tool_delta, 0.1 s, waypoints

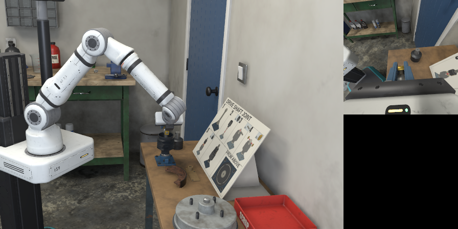R -9 493 1380, -15 60 79, 98 0 18, 16. Camera 648, 1 30 95, 100 -4 0

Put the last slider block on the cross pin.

R498500501500496500484
